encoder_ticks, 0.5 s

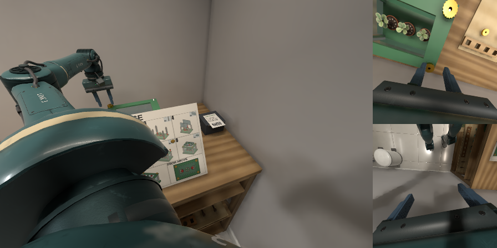R joints 131 39 -94 114 -52 97 -104, 330 -126 383, 0 0 -100, 0 100 0, 110. L joints 72 106 -78 48 -83 89 -158, 137 796 189, 0 1 -100, -98 19 0, 42. Torso joints 481. Base. Head 53 38. Camera 82 68 541, 47 62 -62, 80 -61 0
3538,2493,980,3341,1457,3155,865,110,2865,3251,1159,2600,1104,3057,254,42,481,0,0,2048,2648,2485

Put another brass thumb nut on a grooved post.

3538,2493,981,3341,1457,3156,865,110,2902,3491,1013,2855,1169,2965,708,42,480,0,0,2048,2647,2485
